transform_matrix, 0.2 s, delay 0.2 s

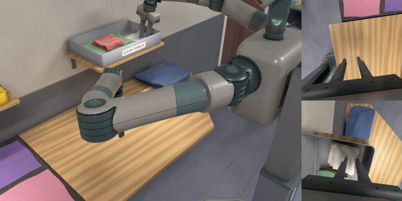R 782 -105 389, 23 1 -97, -97 0 -23, 33. L 459 397 213, 0 0 -100, 100 0 0, 43. Base. Camera -295 1004 1015, 56 -61 -56, -73 -68 0
right matrix: 0.003 -0.973 0.232 0.782 -1.000 -0.002 0.005 -0.105 -0.004 -0.232 -0.973 0.389; gripper: 0.033
left matrix: 0.003 1.000 0.001 0.459 1.000 -0.003 -0.001 0.397 -0.001 0.001 -1.000 0.213; gripper: 0.043
base: 0.000 0.000 0.000

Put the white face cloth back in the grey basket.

right matrix: -0.005 -0.980 0.197 0.778 -1.000 0.005 0.000 -0.106 -0.001 -0.197 -0.980 0.422; gripper: 0.036
